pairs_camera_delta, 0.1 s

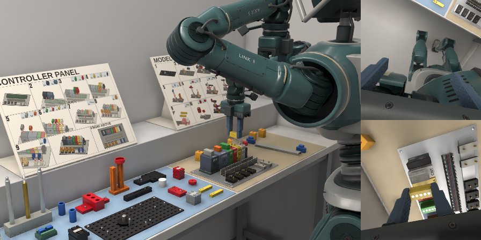R 205 50 1655, 1 96 28, 67 20 -71, 35. L 243 -101 1157, 0 96 28, 53 -23 81, 110. Base. Camera 1416, 0 -96 -28

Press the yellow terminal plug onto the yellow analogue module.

R: position x=-4 y=+14 z=-3 rotation rx=-0.3 ry=-2.9 rz=-0.8 grip=-34 | L: position x=+0 y=+0 z=+0 | base forward=+0 left=+0 turn_left=+0.0
